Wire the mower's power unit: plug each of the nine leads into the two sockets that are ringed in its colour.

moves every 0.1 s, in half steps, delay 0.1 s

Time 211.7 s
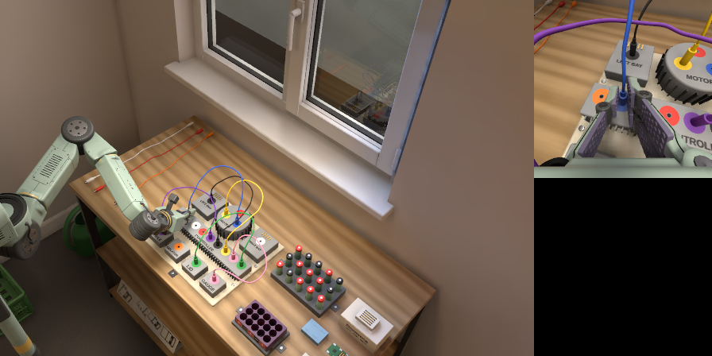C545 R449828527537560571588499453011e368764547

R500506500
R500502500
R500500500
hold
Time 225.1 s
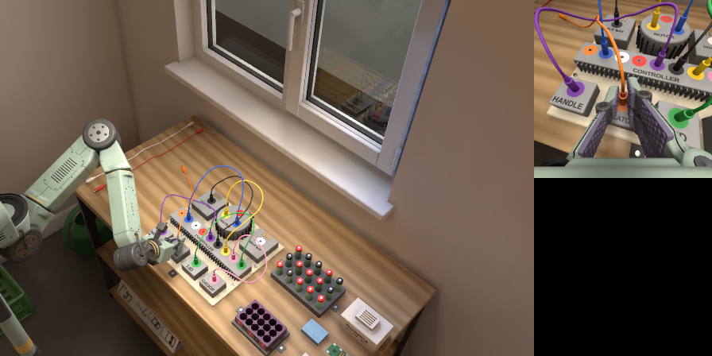C545 R444827497537561570589500453011e391750530

R500500500500500500500
hold
hold
hold
R500500500500500500511
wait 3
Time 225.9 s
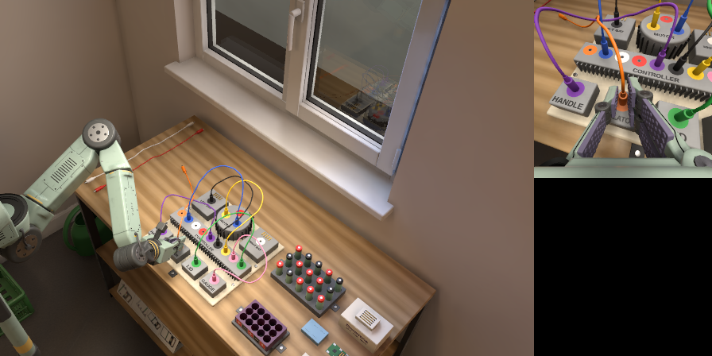C545 R444827497537561570589500453016e391750530

hold
hold
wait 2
R489472481500500500505
R480442465500502502500
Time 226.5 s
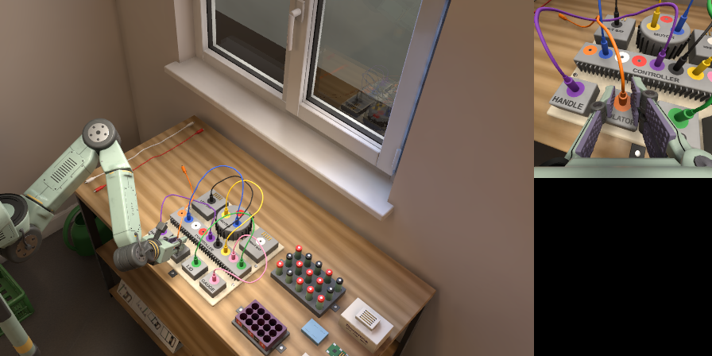C545 R444827497537561570589500454023e391750530

R479416462498508502500
R482398475496514504500
R487384491494518504500
R493380508492522505500e403484541
